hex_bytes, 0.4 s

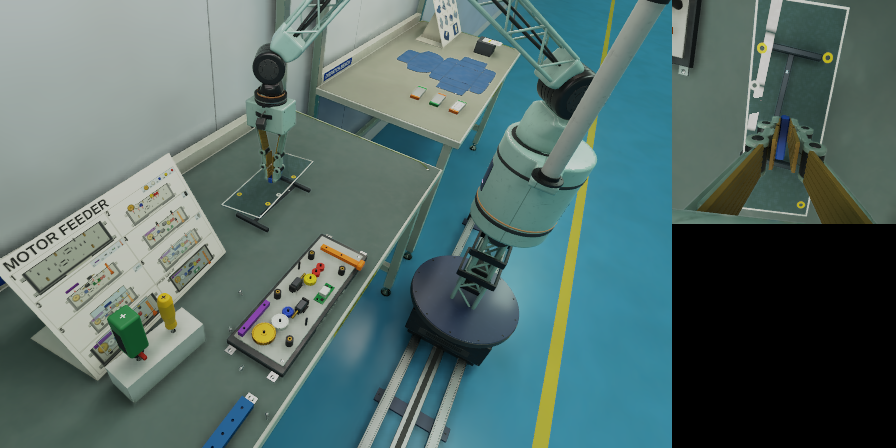R -96 799 1062, 5 100 -6, -92 7 40, 13. Base. Camera 1705, 9 68 73, 99 -13 0

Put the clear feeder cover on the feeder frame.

8EA63C8197C184ABCBF2E800800800
